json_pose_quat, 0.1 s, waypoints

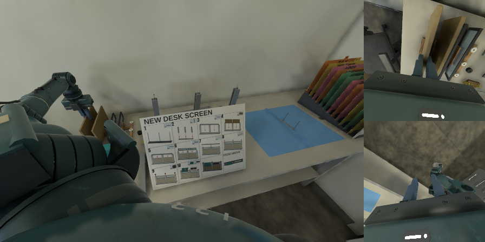R 276 -371 290, 0 0 -100, -96 -28 0, 34. L 168 782 119, 0 1 -100, 81 -58 0, 9. Base. Head 41 42. Camera 93 55 571, 56 49 -67, 66 -76 0
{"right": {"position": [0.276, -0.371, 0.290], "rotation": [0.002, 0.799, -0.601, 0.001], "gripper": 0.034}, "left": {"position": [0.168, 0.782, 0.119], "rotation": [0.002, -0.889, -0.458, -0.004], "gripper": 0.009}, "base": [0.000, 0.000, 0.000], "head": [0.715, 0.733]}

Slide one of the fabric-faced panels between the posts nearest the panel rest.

{"right": {"rotation": [0.003, 0.801, -0.599, -0.001]}, "left": {"position": [0.167, 0.782, 0.149], "rotation": [0.001, -0.890, -0.456, -0.004], "gripper": 0.000}, "base": [0.000, 0.000, -0.001]}
